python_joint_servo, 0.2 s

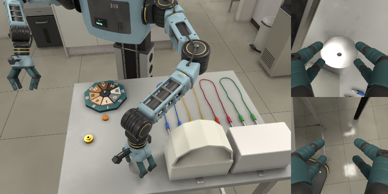R joints 51 90 -66 135 -120 49 -56, 442 -267 110, 52 21 -83, 36 -93 0, 52, tips 19 -34 131, 19 34 131, -19 34 131, -19 -34 131. L joints 81 45 -91 68 -93 80 -97, 572 322 59, 1 0 -100, -50 -87 0, 57, tips 19 36 131, 19 -37 131, -19 -37 131, -19 37 131. Torso joints 726. Base. Camera 926 498 786, -65 -27 -71, -37 93 -1
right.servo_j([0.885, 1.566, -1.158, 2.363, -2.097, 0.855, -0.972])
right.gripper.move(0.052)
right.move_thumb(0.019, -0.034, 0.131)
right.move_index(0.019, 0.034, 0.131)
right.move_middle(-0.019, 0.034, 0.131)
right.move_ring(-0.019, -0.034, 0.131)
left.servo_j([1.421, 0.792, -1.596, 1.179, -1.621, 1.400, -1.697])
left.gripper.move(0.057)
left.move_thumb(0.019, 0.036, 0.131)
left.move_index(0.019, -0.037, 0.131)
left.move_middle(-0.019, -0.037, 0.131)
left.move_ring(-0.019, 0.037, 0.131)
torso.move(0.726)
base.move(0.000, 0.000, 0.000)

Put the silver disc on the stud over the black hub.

right.servo_j([0.884, 1.566, -1.158, 2.364, -2.099, 0.854, -0.972])
right.move_index(0.019, 0.035, 0.131)
left.servo_j([1.428, 0.879, -1.601, 1.485, -1.651, 1.419, -1.518])
left.gripper.move(0.042)
left.move_thumb(0.019, 0.031, 0.130)
left.move_index(0.019, -0.030, 0.130)
left.move_middle(-0.019, -0.029, 0.130)
left.move_ring(-0.019, 0.029, 0.130)
